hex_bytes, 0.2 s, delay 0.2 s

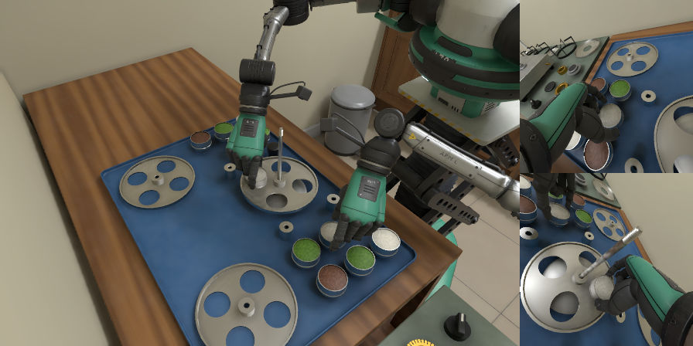R -14 538 554, 1 100 1, -22 1 -98, 31, tips 15 15 124, 15 77 125, 7 45 63, -10 43 56, -22 42 51. L 142 542 403, -23 97 6, 22 -1 98, 39, tips 15 -10 125, 15 -84 125, 6 -43 74, -10 -41 66, -21 -39 59. Camera 1410, -1 69 72, 100 1 0

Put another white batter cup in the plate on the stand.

800800800800800800A998007B280080084D800800800800800800800800800800800800800800800800D4B8007BD800800868800800800800800800800800800800
